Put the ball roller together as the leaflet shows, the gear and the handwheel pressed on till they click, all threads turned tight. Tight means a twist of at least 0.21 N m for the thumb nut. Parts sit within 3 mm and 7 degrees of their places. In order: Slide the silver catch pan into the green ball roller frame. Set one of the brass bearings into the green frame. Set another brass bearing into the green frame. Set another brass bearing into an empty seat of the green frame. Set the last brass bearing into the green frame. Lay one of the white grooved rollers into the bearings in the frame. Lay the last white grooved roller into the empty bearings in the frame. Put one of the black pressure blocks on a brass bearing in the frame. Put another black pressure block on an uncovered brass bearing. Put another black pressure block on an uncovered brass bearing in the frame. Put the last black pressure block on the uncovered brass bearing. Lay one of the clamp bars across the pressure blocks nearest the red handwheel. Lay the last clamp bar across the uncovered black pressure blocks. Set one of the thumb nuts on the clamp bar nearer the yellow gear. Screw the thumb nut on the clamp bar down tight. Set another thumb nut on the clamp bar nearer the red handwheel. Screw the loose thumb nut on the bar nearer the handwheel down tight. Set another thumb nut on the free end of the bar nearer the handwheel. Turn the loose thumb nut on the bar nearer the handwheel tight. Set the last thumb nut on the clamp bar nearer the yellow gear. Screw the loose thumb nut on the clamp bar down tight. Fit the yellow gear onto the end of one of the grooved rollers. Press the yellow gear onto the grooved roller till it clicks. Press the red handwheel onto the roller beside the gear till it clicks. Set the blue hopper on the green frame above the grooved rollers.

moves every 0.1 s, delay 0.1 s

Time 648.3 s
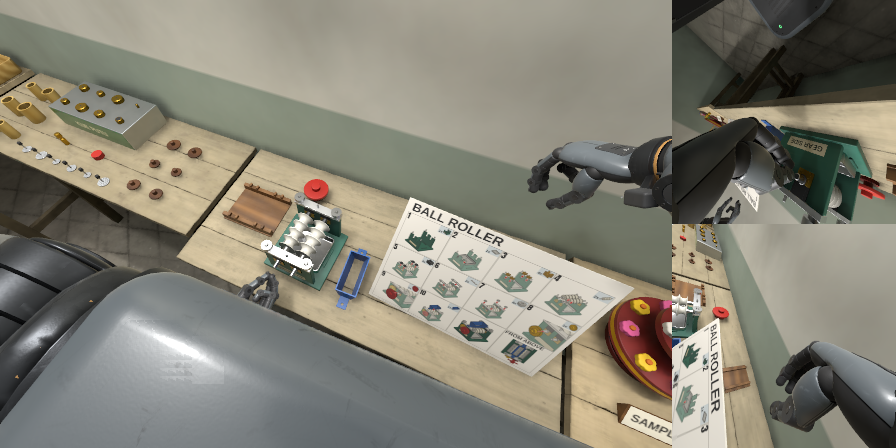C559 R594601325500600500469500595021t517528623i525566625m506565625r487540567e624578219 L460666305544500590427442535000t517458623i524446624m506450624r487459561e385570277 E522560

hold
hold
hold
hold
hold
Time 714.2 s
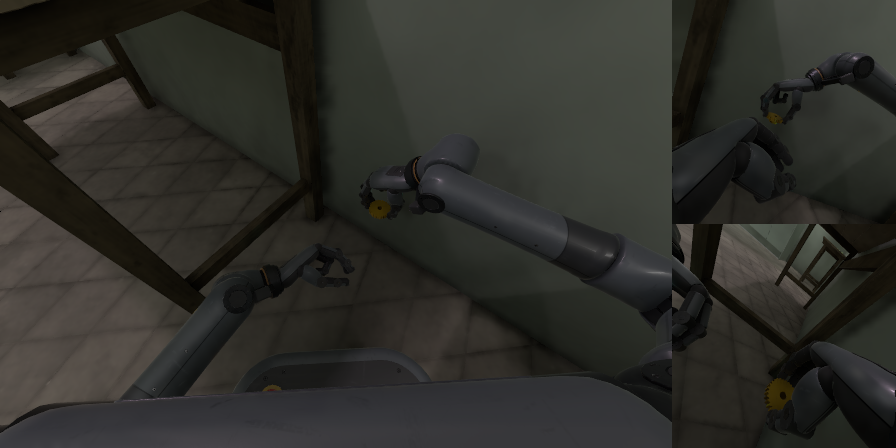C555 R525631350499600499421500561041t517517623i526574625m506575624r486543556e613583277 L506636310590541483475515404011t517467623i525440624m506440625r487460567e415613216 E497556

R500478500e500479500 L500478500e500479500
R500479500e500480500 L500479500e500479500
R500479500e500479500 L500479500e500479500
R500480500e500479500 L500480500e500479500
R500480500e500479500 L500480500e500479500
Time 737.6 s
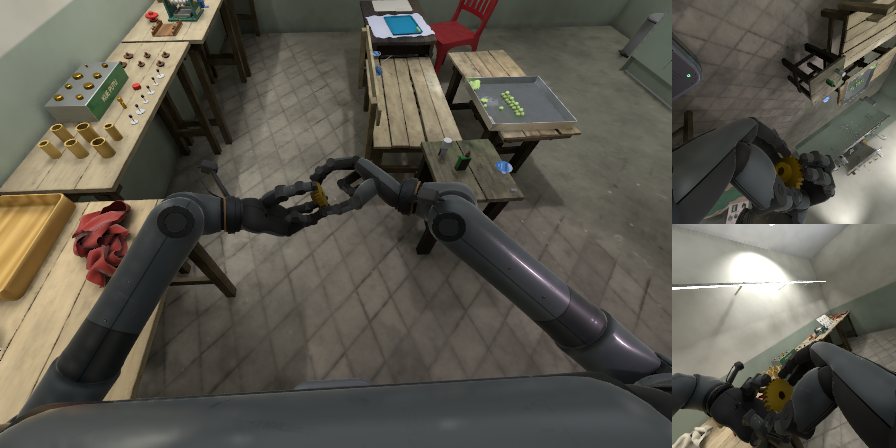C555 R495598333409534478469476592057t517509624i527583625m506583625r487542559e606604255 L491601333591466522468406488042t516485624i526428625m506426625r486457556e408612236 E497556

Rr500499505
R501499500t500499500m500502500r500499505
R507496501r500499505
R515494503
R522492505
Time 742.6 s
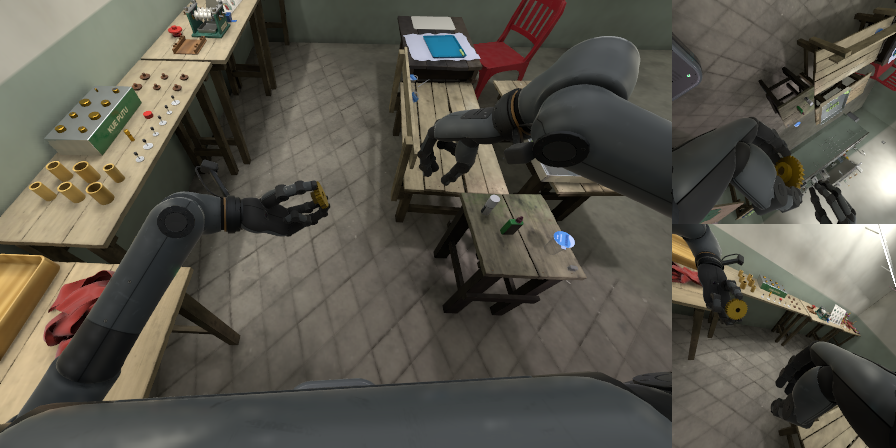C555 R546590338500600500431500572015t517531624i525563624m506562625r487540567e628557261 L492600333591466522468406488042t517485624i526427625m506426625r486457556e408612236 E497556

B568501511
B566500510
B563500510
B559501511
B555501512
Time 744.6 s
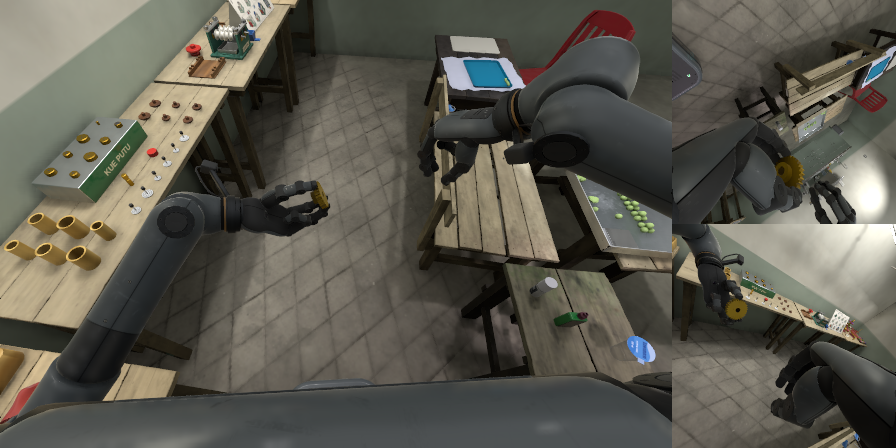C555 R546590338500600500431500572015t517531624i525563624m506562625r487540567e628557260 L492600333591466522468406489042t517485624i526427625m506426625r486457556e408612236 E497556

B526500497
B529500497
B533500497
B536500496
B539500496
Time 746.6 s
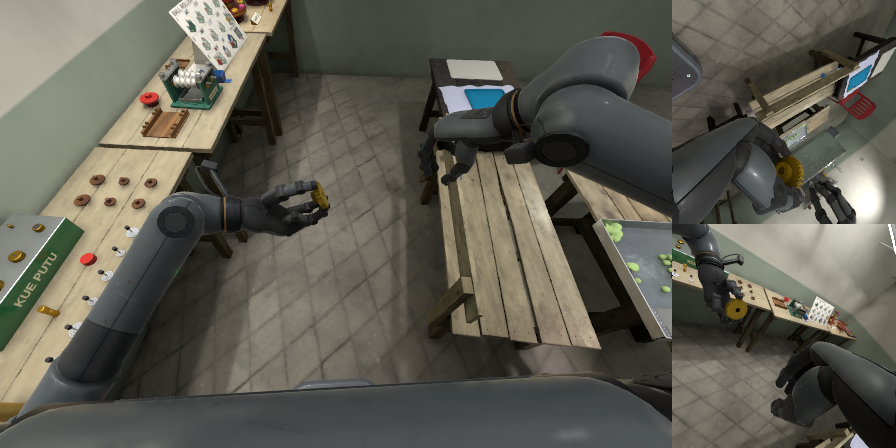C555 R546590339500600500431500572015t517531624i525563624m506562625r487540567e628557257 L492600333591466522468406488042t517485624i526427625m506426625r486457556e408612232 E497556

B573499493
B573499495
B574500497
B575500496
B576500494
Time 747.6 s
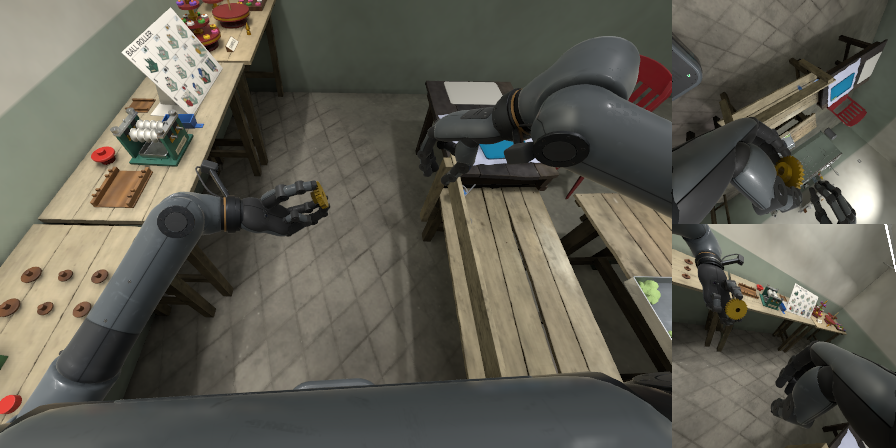C555 R546590338500600500431500572015t517531624i525563624m506562625r487540567e628557261 L491600333591466522468406489042t517485624i526427625m506426625r486457556e407612236 E497556

B575499494
B574499493
B573500495
B572500496
B571500495
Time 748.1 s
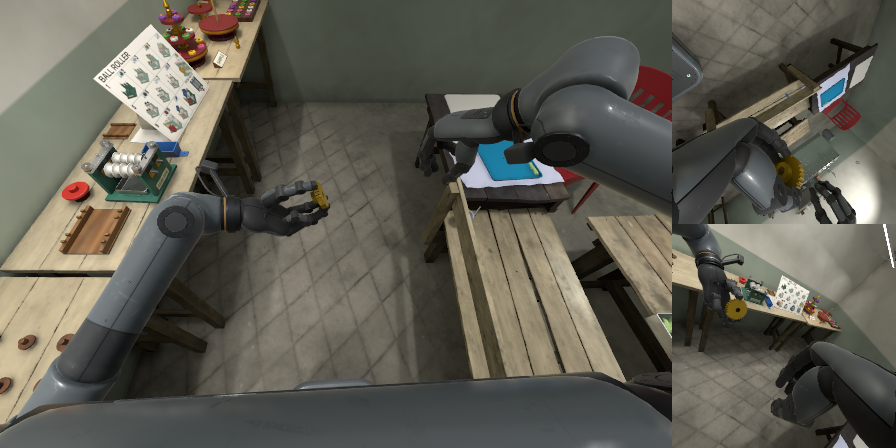C555 R546590338500600500431500572015t517531624i525563624m506562625r487540567e628557260 L491600333591466522468406489042t517485624i526427625m506426625r486457556e407612236 E497556

B569499494
B567499494
B566499495
B565500497
B563500497
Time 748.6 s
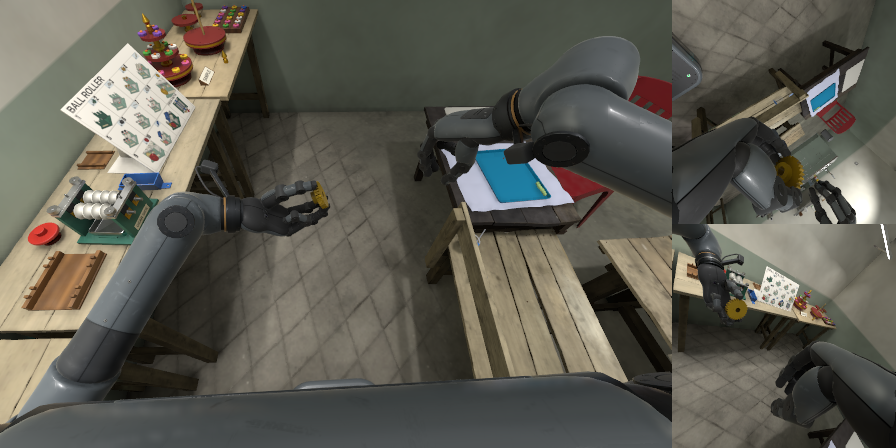C555 R546590338500600500431500572015t517531624i525563624m506562625r487540567e628557261 L491600333591466522468406488042t517485624i526427625m506426625r486457556e407612236 E497556

B561500495
B559500494
B556500495
B554500496
B551500496
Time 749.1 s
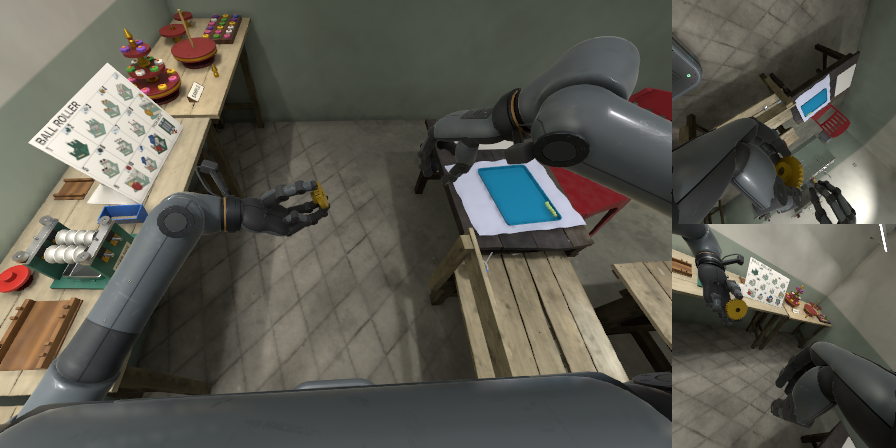C555 R546590338500600500431500572015t517531624i525563624m506562625r487540567e628557260 L492601333591466522468406489042t517485624i526427625m506426625r486457556e408612236 E497556

B549500496
B546500496
B544500496
B541500496
B537500497
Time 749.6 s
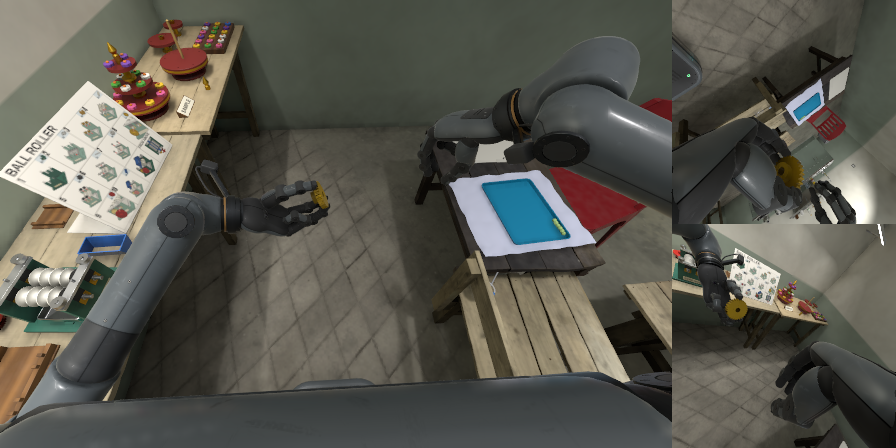C555 R546590338500600500431500572015t517531624i525563624m506562625r487540567e628557260 L492601333591466522468406489042t517485624i526427625m506426625r486457556e408612236 E497556

B534500497
B531500497
Lt503488498 B528500497
B525500498
B521500499
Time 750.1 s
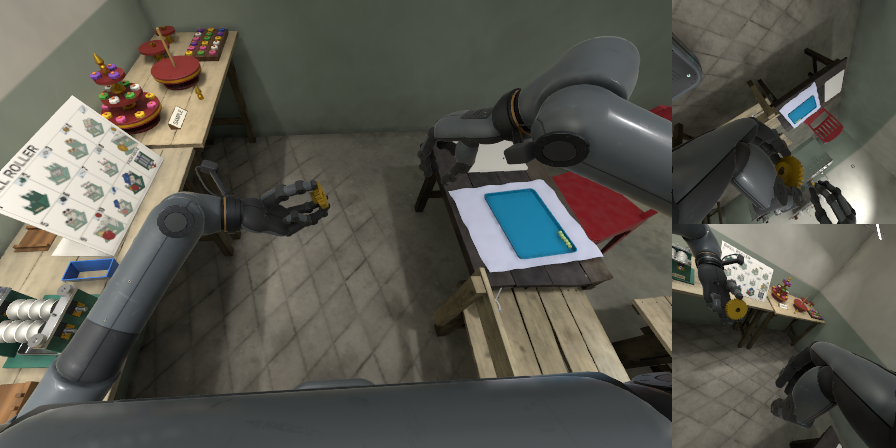C555 R546590338500600500431500572015t517531624i525563624m506562625r487540567e628557260 L492601333591466522468406489042t518485624i526427625m506427625r486457556e408612236 E497556

B518500499
Lt500488499 B515500499
B511500499
B507500500
B504500500
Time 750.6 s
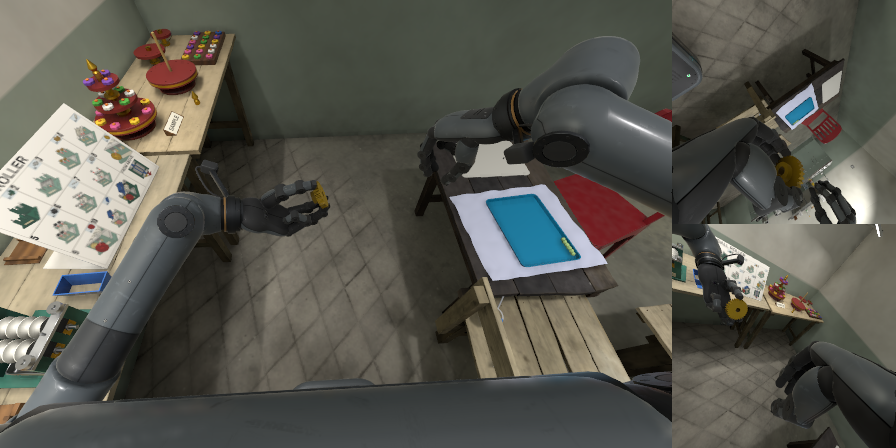C555 R546590338500600500431500572015t517531624i525563624m506562625r487540567e628557260 L492601333591466522468406489042t517485624i526427625m506427625r486457556e408612236 E497556

hold
hold
hold
B504500500
B511500500
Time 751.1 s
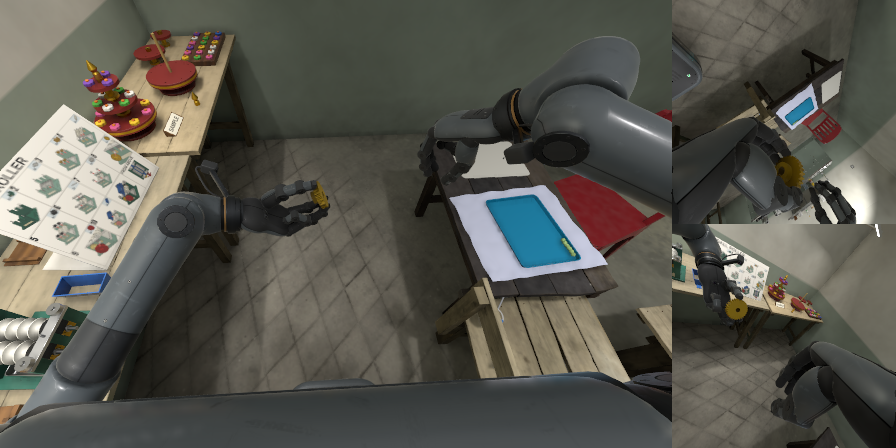C555 R546589339500600500431500572015t517531624i525563624m506562625r487540567e628557261 L492600334591466522468406488042t517485624i526427625m506427625r486457556e408612237 E497556

B520500500
B528500499
B535500499
B542500499
B549500499
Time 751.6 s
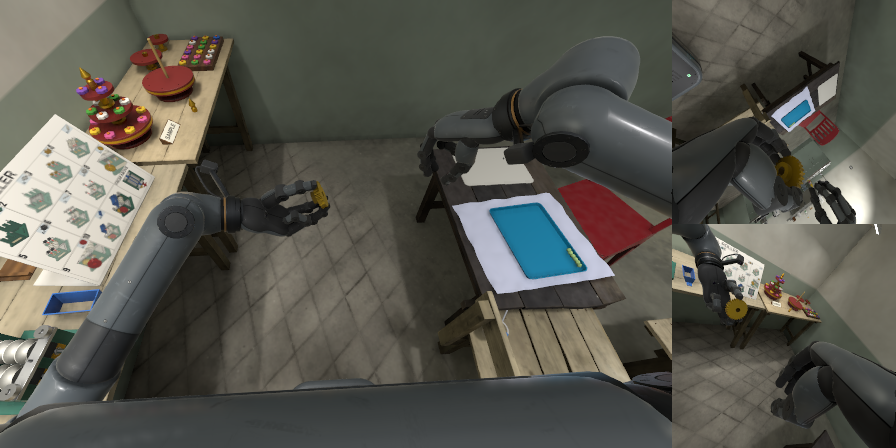C555 R546590339500600500431500572015t517531624i525563624m506562625r487540567e628557261 L492600333591466522468406488042t517485624i526427625m506427625r486457556e408612237 E497556

B555500499
B559500499
B563500498
B567500498
B569500498
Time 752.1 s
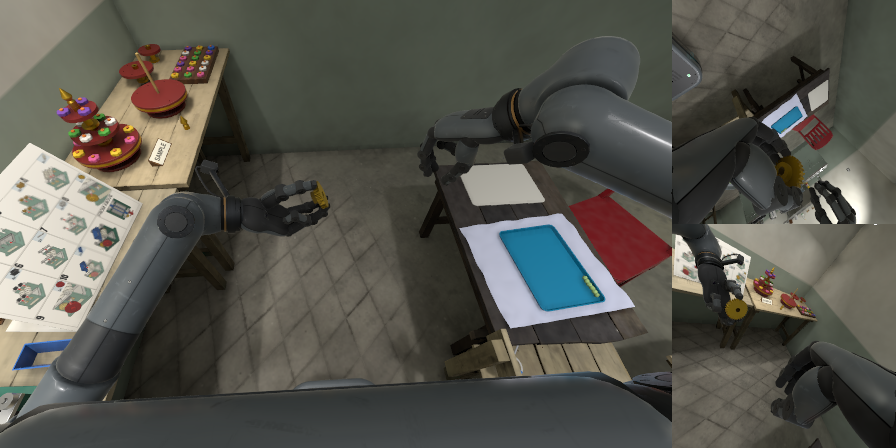C555 R546590339500600500431500572015t517531624i525563624m506562625r487540567e628557257 L492600333591466522468406488042t517485624i526427625m506427625r486457556e408612233 E497556

Lt500488498 B570500499
B570500499
B568500499
B566500499
B563500499
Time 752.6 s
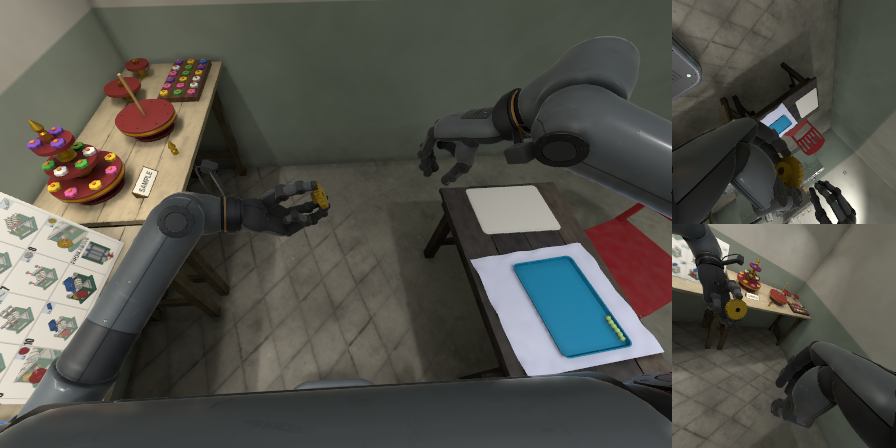C555 R546590338500600500431500572015t517531624i525563624m506562625r487540567e628557257 L492601333591466522468406489042t516485623i526427625m506426625r486457556e408612232 E497556

B559500498
B555500498
B549500499
B542500499
B534500499
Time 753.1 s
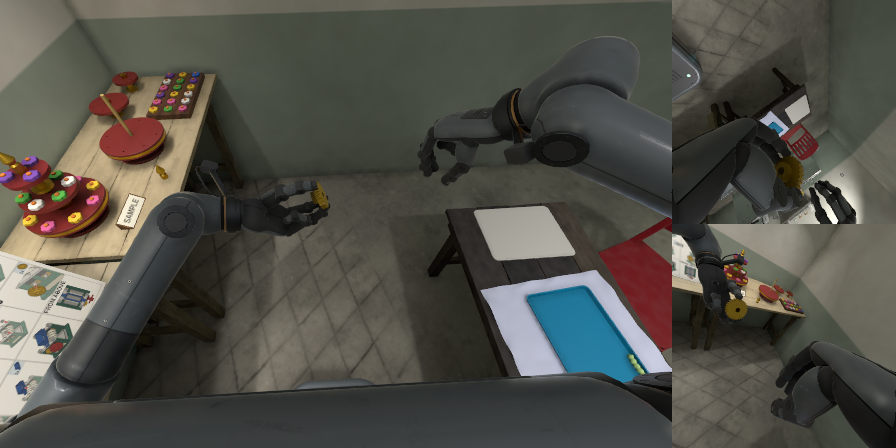C555 R546590338500600499431500572015t517531624i525563624m506562625r487540567e628556258 L492601333591466522468406489042t516485623i526427625m506426625r486457556e408612233 E497556

B527500500
B519500500
B511500500
B504500501
B501500504
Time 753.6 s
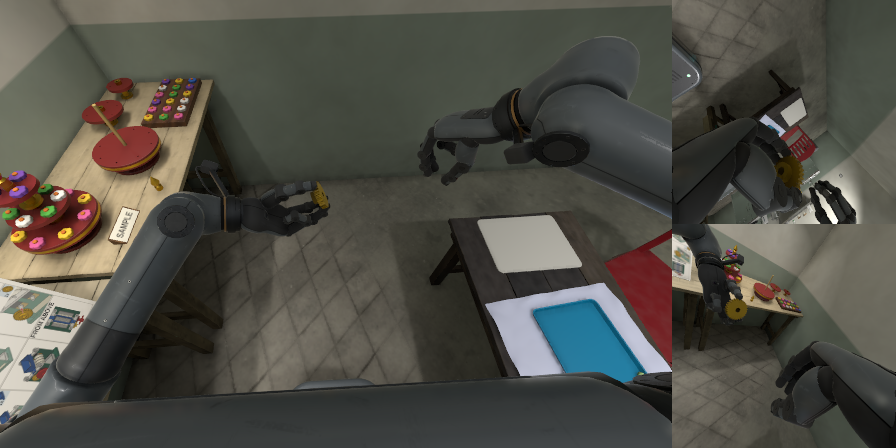C555 R546590338500600500431500572015t517531624i525563624m506562625r487540567e628557260 L492601333591466522468406489042t516485623i526427625m506426625r486457556e408612236 E497556

B502500509
B504500516
B506500521
B508500525
B510500529
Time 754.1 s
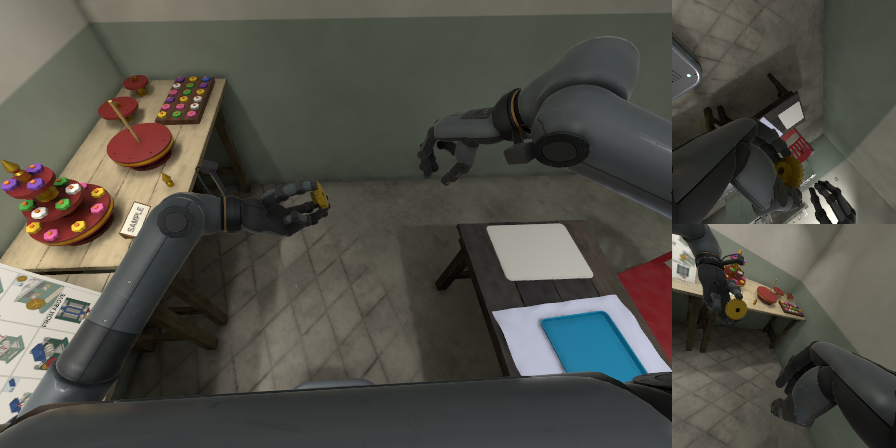C555 R546590338500600500431500572015t517531624i525563624m506562625r487540567e628557258 L492601333591466522468406489042t516485623i526427625m506426625r486457556e408612237 E497556

R499500500 B511500534
L499500499 B513500539
B514500543
R499500501 L499500501 B515500547
B517501551
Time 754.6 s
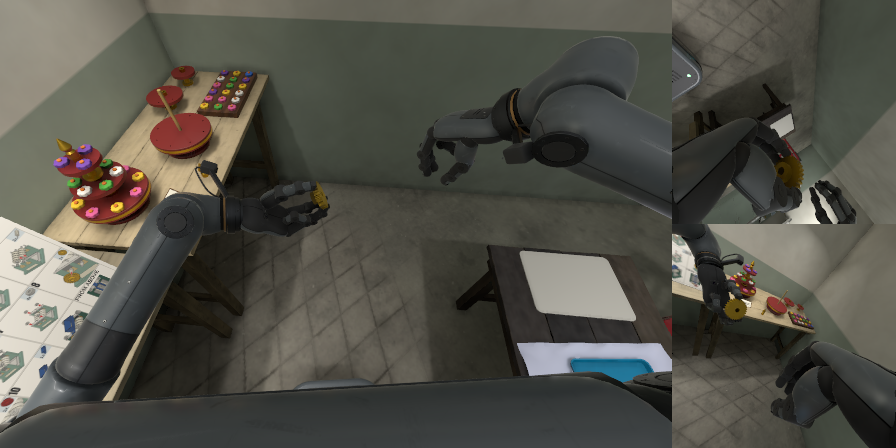C555 R545590339500600500431500572015t517531624i525563624m506562625r487540567e629557258 L491600333591466522468406488042t516485623i526427625m506426625r486457556e408612237 E497556

B518501556
L499500500 B519501559
R499500500 B521501563
B522501566
B522501570
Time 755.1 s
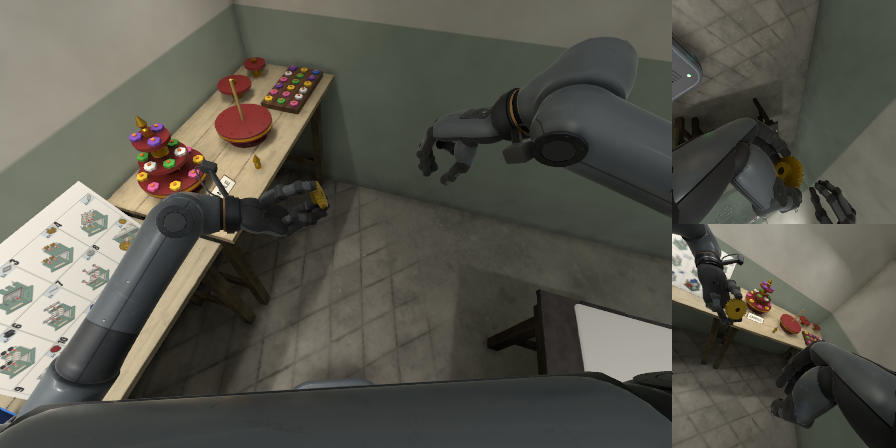C555 R545590339500600500431500572015t517531624i525563624m506562625r487540567e628557261 L491600333591466522468406488042t516485623i526427625m506426625r486457556e407612236 E497556

B523502573
B525502576
B526502577
B526502579
B526502582
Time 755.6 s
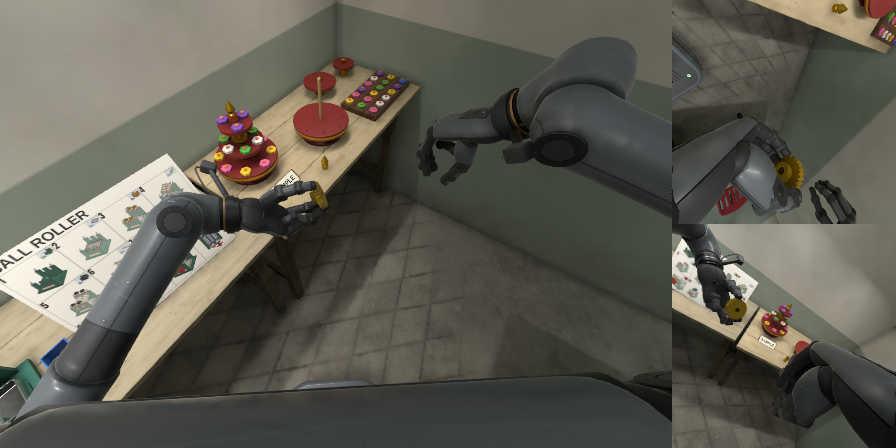C555 R545590339500600500431500572015t517531624i525563624m506562625r487540567e628557261 L491600333591466522468406489042t516485623i526427625m506426625r486457556e407612236 E497556

B527502583
B528502584
B528503585
L499500500 B528503586
R498500500 B528503585
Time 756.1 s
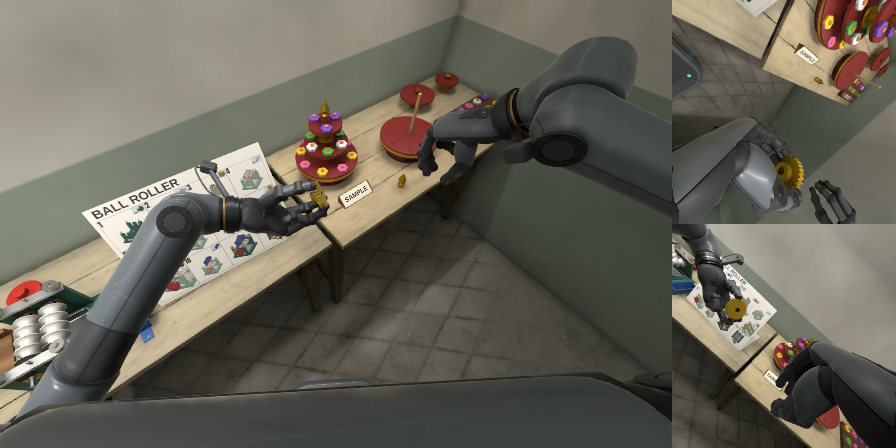C555 R545590339500600500431500572015t517531624i525563624m506562625r487540567e628557261 L491600333591466522468406489042t516485623i526427625m506426625r486457556e407612236 E497556

B528503583
B528503583
B527503582
B527503582
B527503581
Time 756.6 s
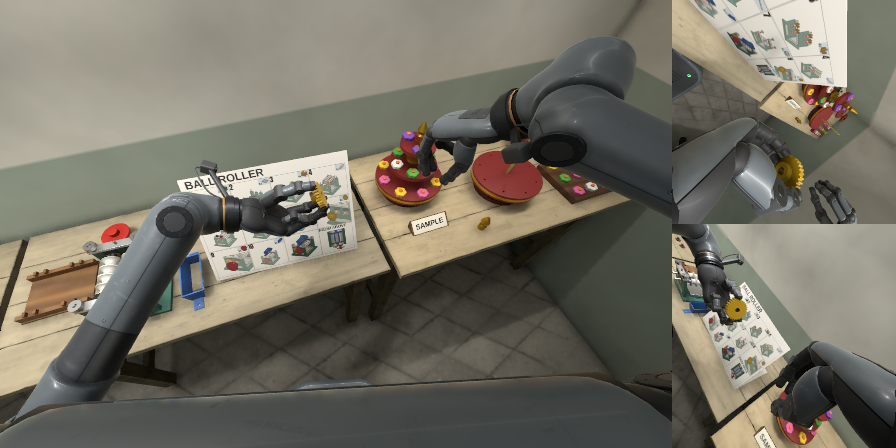C555 R545590339500600500431500572015t517531624i525563624m506562625r487540567e628557261 L491600333591466522468406489042t516485623i526427625m506426625r486457556e407612236 E497556

B527503579
B526503577
B525503575
R500499499 B524503573
B523502569
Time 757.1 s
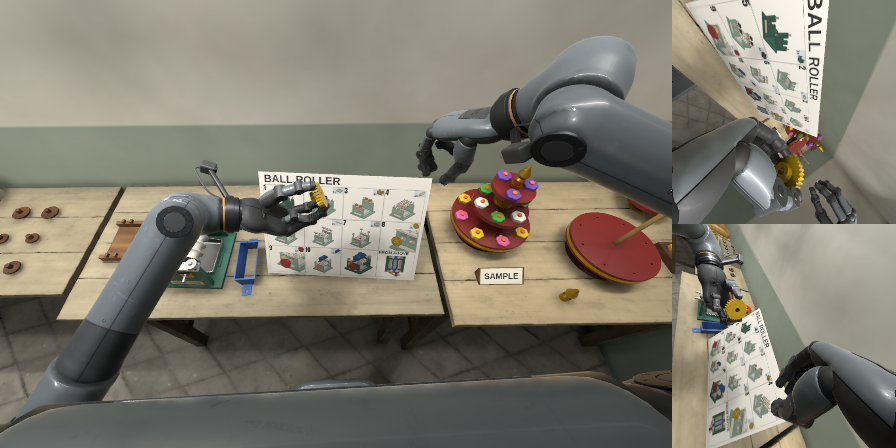C555 R545590339500600500431500572015t517531624i525563624m506562625r487540567e628557261 L491601333591466522468406489042t516485623i526427625m506426625r486457556e407612236 E497556

B522502567
B521502565
B521502563
Lt502488499m500506498 B519502558
B518502554
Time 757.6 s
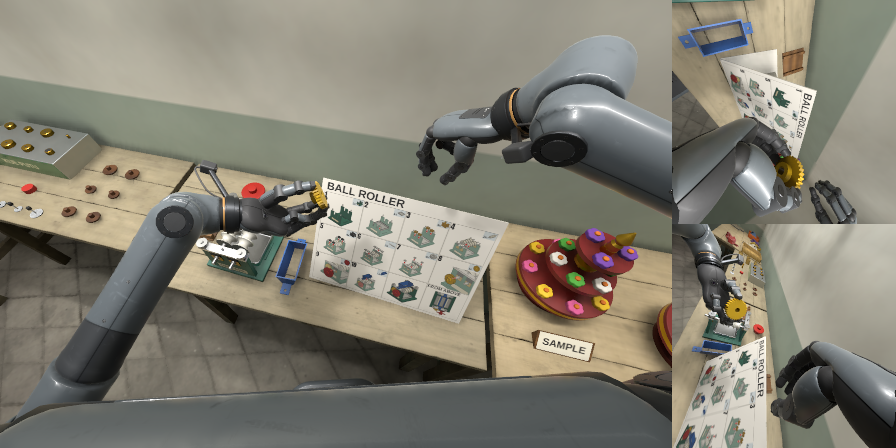C555 R545590339500600500431500572015t517531624i525563624m506562625r487540567e629557257 L491601333591466522468406489042t517485623i526427625m506426625r486457556e408612237 E497556

B517502551
B515502546
R501500499 B513502541
B512502538
B511502533
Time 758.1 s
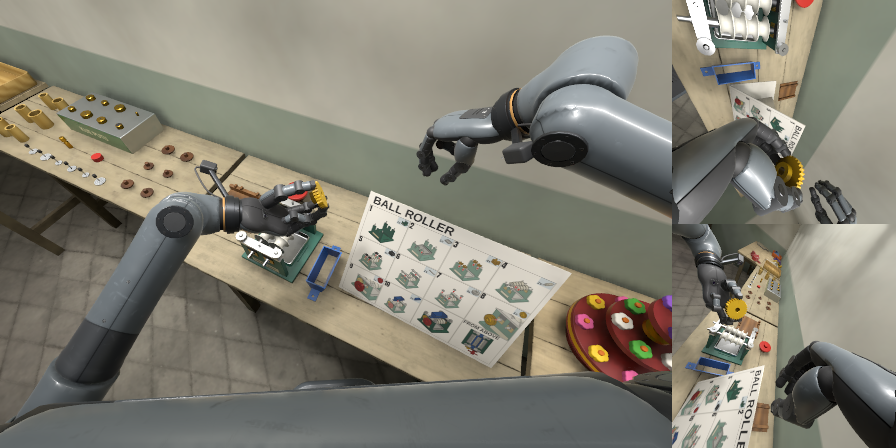C555 R546590339500600500431500572015t517531624i525563624m506562625r487540567e628557261 L491600333591466522468406489042t517485624i526427625m506427625r486457556e407612236 E497556

L501500500 B509502528
B508502523
B506502519
B504502514
R501499499 L501499499 B502502510
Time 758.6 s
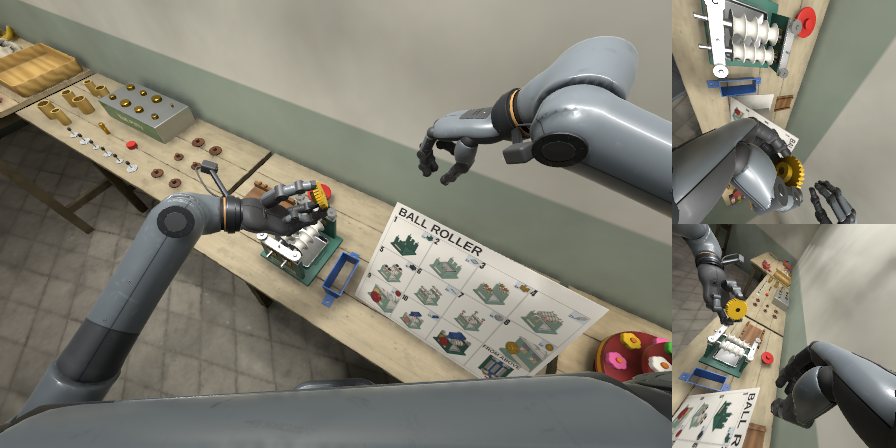C555 R546590338500600500431500572015t517531624i525563624m506562625r487540567e628557260 L491601333591466522468406489042t517485624i526427625m506427625r486457556e408612236 E497556

B501501507
R501500499
hold
hold
hold
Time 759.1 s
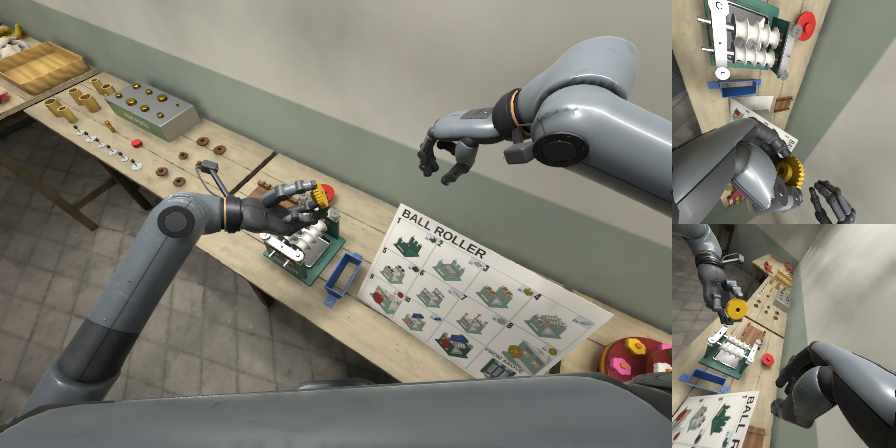C555 R546590339500600500431500572015t517531624i525563624m506562625r487540567e628557261 L492600333591466522468406488042t517485624i526427625m506427625r486457556e408612236 E497556

hold
hold
Lt500488499
hold
hold
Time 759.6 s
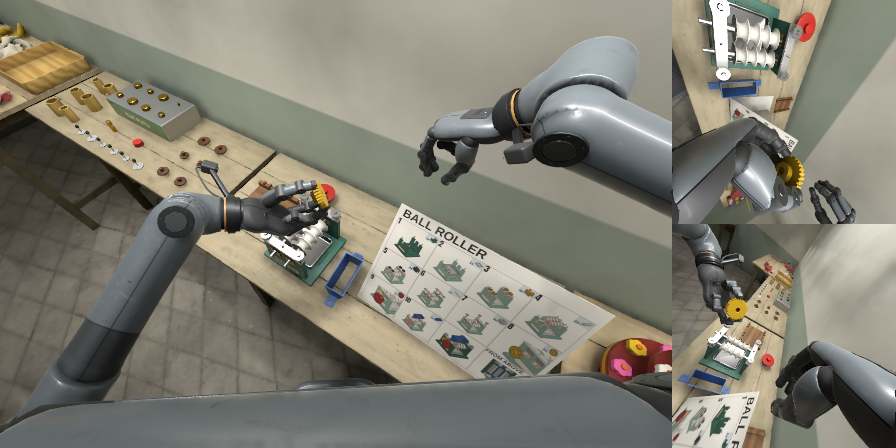C555 R546590339500600500431500572015t517531624i525563624m506562625r487540567e628557261 L492600333591466522468406488042t517485624i526427625m506427625r486457556e408612236 E497556

L493508497497497500500 B500500500
L485518494494494500500
L477527490491492499500
L471533487488489499500
L467537487487488499500
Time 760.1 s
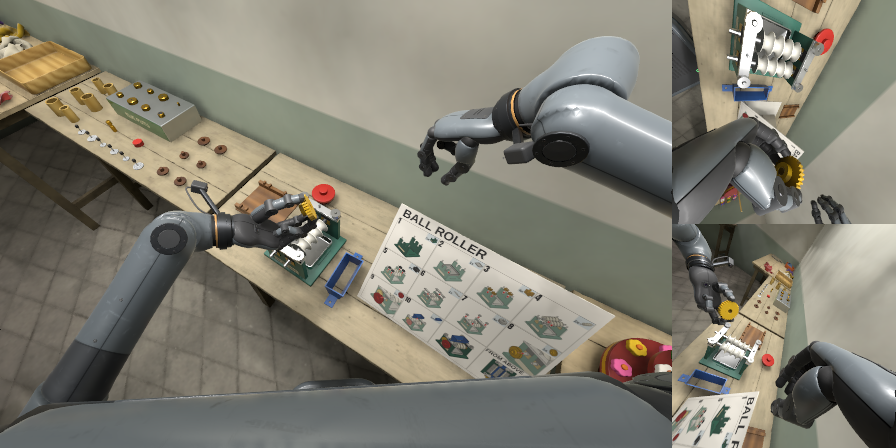C555 R546590339500600500431500572015t517531624i525563624m506562625r487540567e628557261 L482612330587469538468405497042t516485624i526427625m506427625r486457556e407610224 E497556

L467538487487488500500
L467539487487488500500
L468538487487487499500
L468538487487487499500
L468538488486487500500
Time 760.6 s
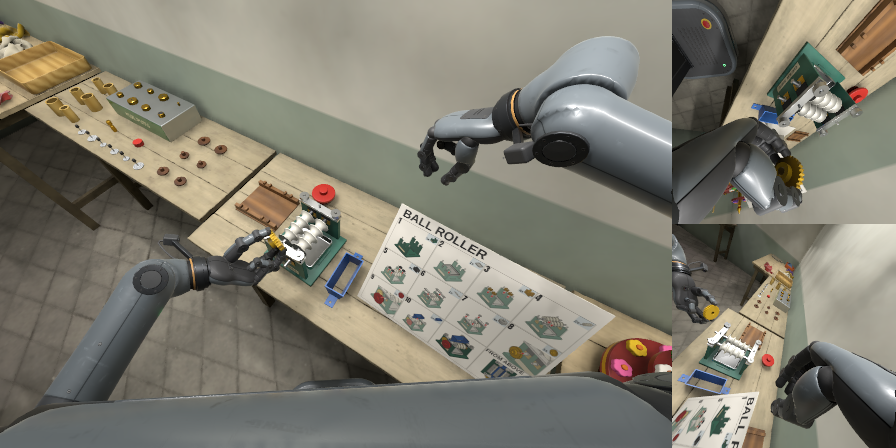C555 R546590339500600500431500572015t517531624i525563624m506562625r487540567e628557261 L463633323575480564465407513042t516485624i526427625m506427625r486457556e408606206 E497556

L468537488486488500500
L470537489487488500500
L476536494489490500500
L483534499491492500500
L491531505493494500500
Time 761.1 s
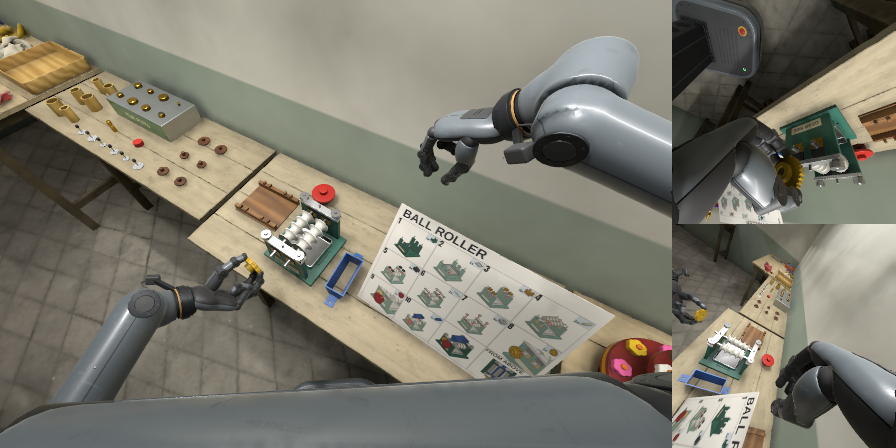C555 R546590339500600500431500572015t517531624i525563624m506562625r487540567e628557261 L448656319559497581460412526042t516485624i526427625m506427625r486457556e410605201 E497556

L498528509495495500500t501487498i500507498
L504524512
L507519512499499500500t502485498m500507498
L507515511t502484498i500508499m500508498
L506512509t502483498
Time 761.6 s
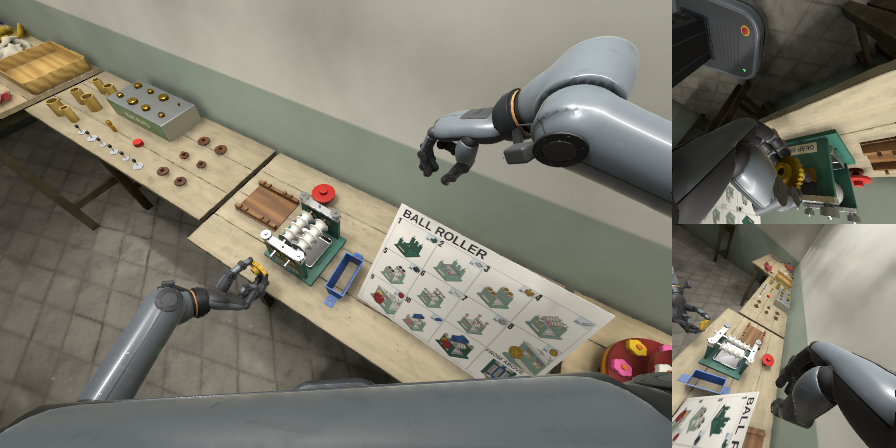C555 R546590339500600500431500572015t517531624i525563624m506562625r487540567e628557261 L450667325556499583458413528042t517485624i526428625m506427625r486457556e413610209 E497556

L504506505t501488499i500506499m500506499
L501502501
L500500500
Lm500506498
hold
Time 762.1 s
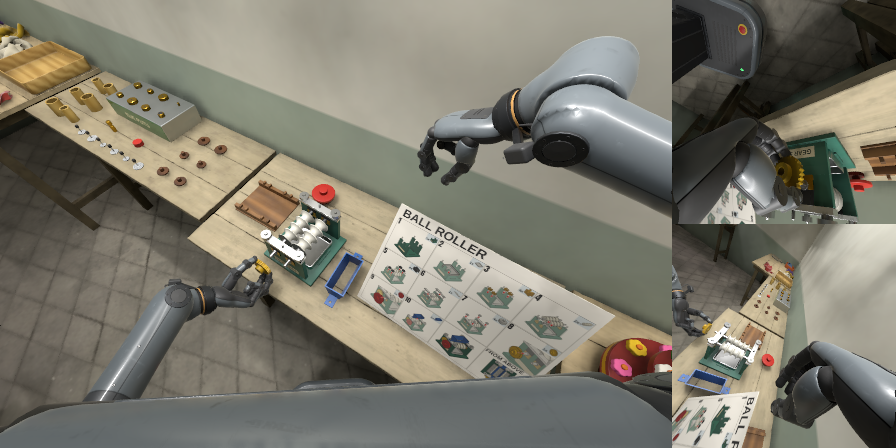C555 R546590339500600500431500572015t517531624i525563624m506562625r487540567e628557261 L451669326556500583459413528042t517485624i526428625m506427625r486457556e414611210 E497556

hold
L502499504
L505497508501499499500
L506498509
L505500507500500500500
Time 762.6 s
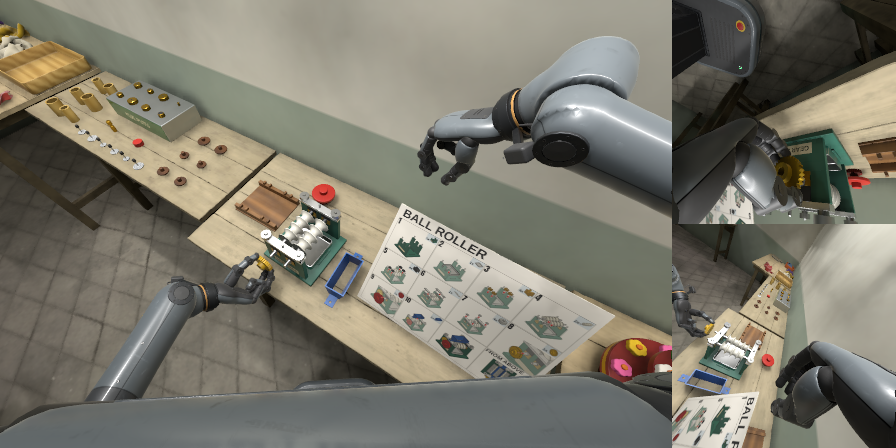C555 R546590339500600500431500572015t517531624i525563624m506562625r487540567e628557261 L453668329556499583458414527042t517485624i526428625m506427625r486457556e414612212 E497556

L504500506
L503499504
hold
hold
L500500500
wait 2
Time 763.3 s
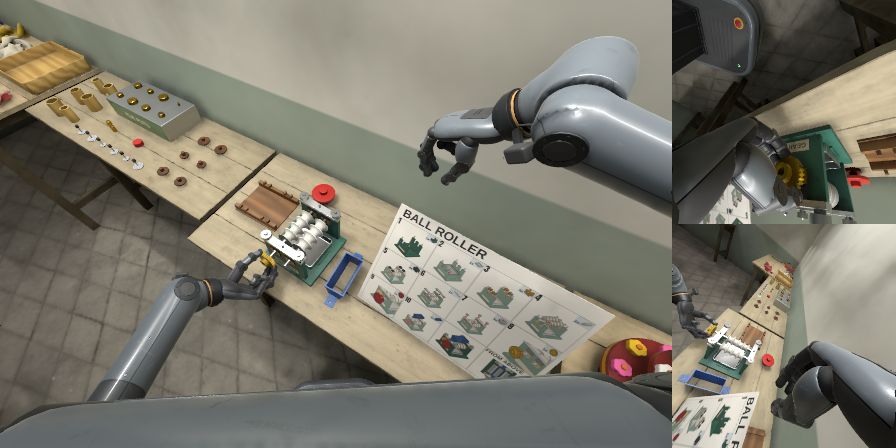C555 R546590339500600500431500572015t517531624i525563624m506562625r487540567e628557261 L454668331556499583458413527042t517485624i526428625m506427625r486457556e415613214 E497556

L501500501
L501500502
L502500503
L502499503
L502499504
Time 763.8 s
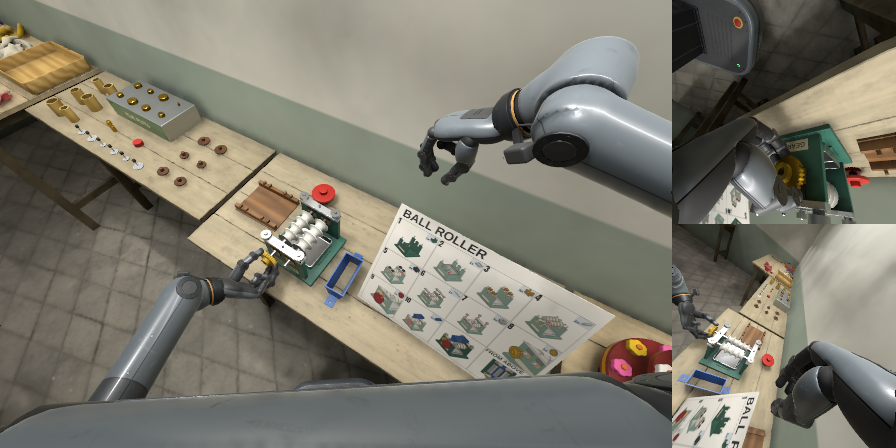C555 R546590339500600500431500572015t517531624i525563624m506562625r487540567e628557261 L454668332556499583458414527042t517485624i526428625m506427625r486457556e415613215 E497556

L503500504
L503500504
L502500503
L502500503
L502500503
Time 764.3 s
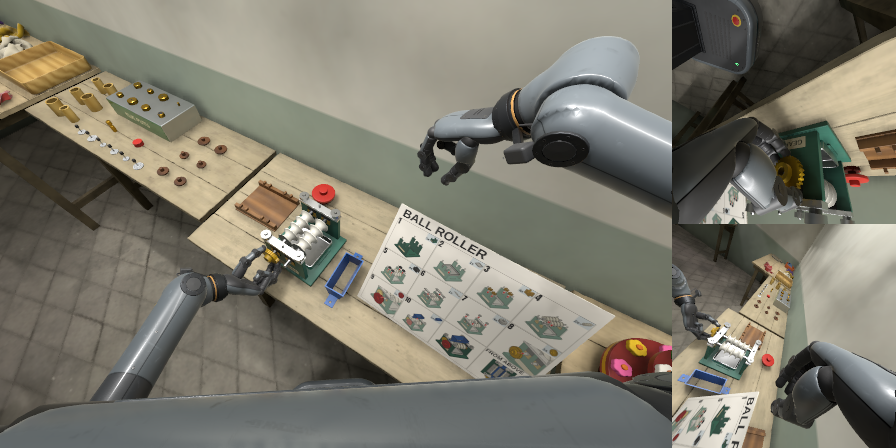C555 R546590339500600500431500572015t517531624i525563624m506562625r487540567e628557261 L456668334556499583458413527042t517485624i526428625m506427625r486457556e416614217 E497556

L502500502
hold
hold
hold
R499494500 Lt501494499i500503499m500503499
R497489500i500499500 Lt499500500i500501500m500501500
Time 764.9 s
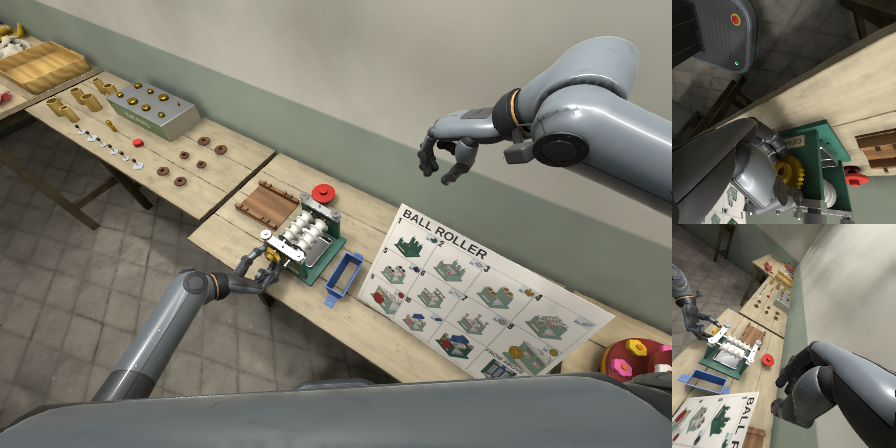C555 R546589339500600500431500572015t517531624i525563624m506562625r487540567e628556261 L456668335556499583458413527042t517486624i526428624m506427625r486457556e416614217 E497556

R491495499 Lt500501500i500499500m500499500
R484505499500499500500t500501500m500499500 Lt500501500i500498500m500498500
R474516499500498500500 Lt500502500i500498500m500497500
R466525500500497500500t500502500i500499500m500498500 Lt500503500i500497500m500497500
R461531500500497500500t500505499 L498500498t500503500i501494500m500495500r500501504
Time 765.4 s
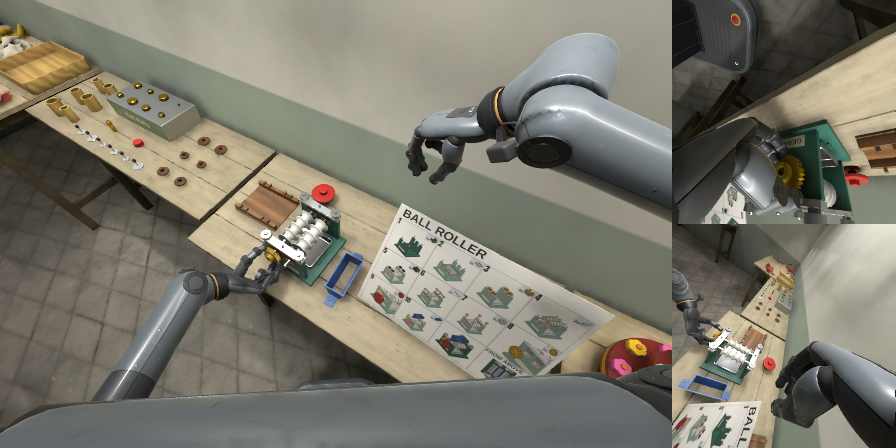C555 R537592338500600500429500571014t517531624i525562624m506562625r487540567e624561270 L456668335556499583458413527047t516488624i526425625m506424625r486457556e416614217 E497556

R458533499500497500500t500502500m500498500 L496500495t501500500r500501505
R457533498501496501500t500503499 L495499494t500498500m500497500r500501505
R457533497501496501500t501506499i500498500m500497499r500500498 L495499493t500498500r500501506
R458533497500497500500t500499500i500499500m500499500r500501500 L496500494r500501505
R458533498500497500500t500502500m500498500r500500499 L497500497t500497500i500503500m500503500r500501505
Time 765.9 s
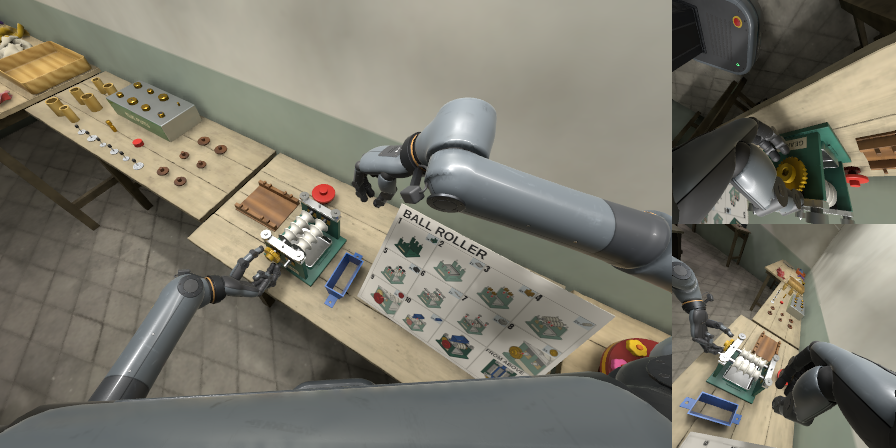C555 R511612336500600499424501565005t517537623i525560624m506558624r487540566e611579284 L454668332556499583458414527052t517488624i527420624m506419625r487459564e415613215 E497556

R457534499501497501500t500498501i500499501r500500501 Lt500496500i500501500m500502500r500500502
R457534499501496501500t500501500i500500501m500499500 Lt500492499i500503500m500504499r500500499
R458533499500496500500t500505498i500497499m500497499r500500499 Lt500496500i500504500m500504500r500500501
R458533499500497500500t500503500i500495499m500497500r500500501 L500499499i500502500m500502500r500500501
R458534498500497501500t500503501i499494500m500496501 Lt500495500i500504500m500504500r500500499
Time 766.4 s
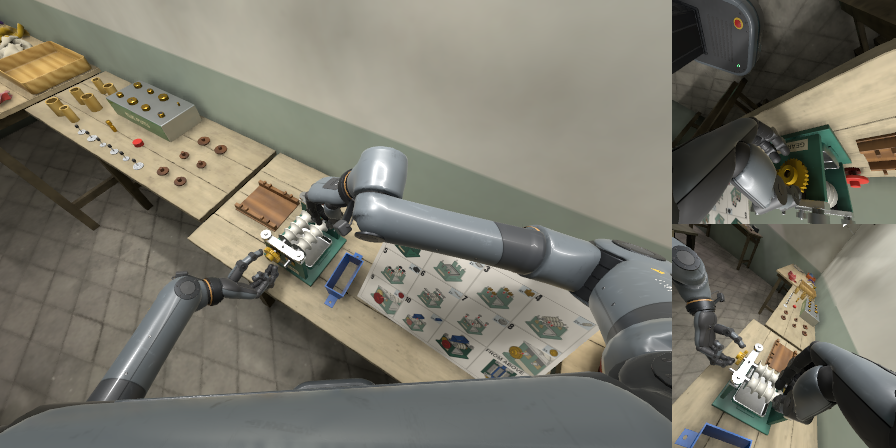C555 R487630335501600500420501560001t517539622i524558624m506556624r487540566e592593292 L454667331556499583458413527042t517482624i526424625m506424625r487460567e415613214 E497556

R460532498500497501500i500497500m500496500r500500501 Lt500497500i500504500m500504500r500501500
R466528499501497501500t500503500i500495500m500496500 Lt500496500i500505500m500504500r500501500
R474524500t500504499i500498499m500498499r500500499 L501500500i500501500m500501500r500500501
R485520501500499501500t501508497i500496498m500496498r500500497 L502500501t501493499i500503500m500503499r500499498
R495517500t501512495i499494497m500494497 L502500502t500499500i500501500m500501500r500499500
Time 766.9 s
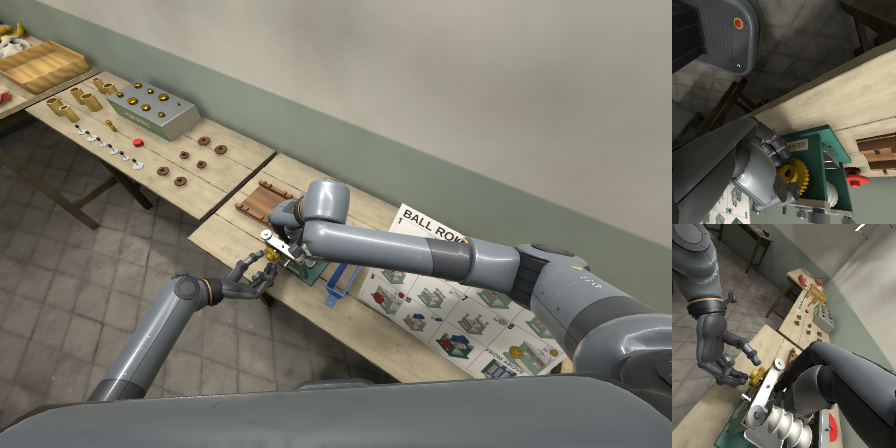C555 R471644334501600500417500556000t517541624i524553624m506551624r487540567e577600293 L454667331556499583458414527034t517478624i526428624m506428624r487460567e415613214 E497556

R500510500t501505498i500497499m500498499r500500497 L502500502t500495499i500503500m500503500r500500499
Rt500502499i500498500m500499500r500500497 Lt499503500i500499500m500499500r500500501
Rr500500497 L501500501i500499500m500499500
R500500500r500501498 L500500501i500499500
hold
